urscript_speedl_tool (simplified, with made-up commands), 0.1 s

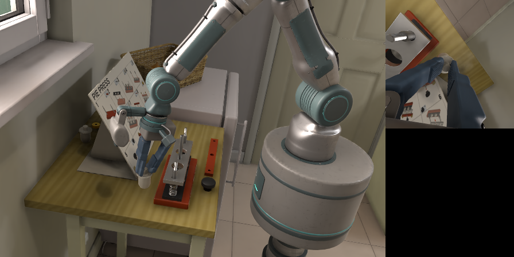R -71 604 856, -15 99 -7, -89 -16 -42, 14. Base. Camera 710, 5 47 88, 99 -11 0

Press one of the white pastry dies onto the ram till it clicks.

speedl(in_tool([-0.014, -0.075, -0.139, -0.10, 0.03, -0.18]), a=5)
rq_move(233)
set_base([0.000, 0.000, 0.00])
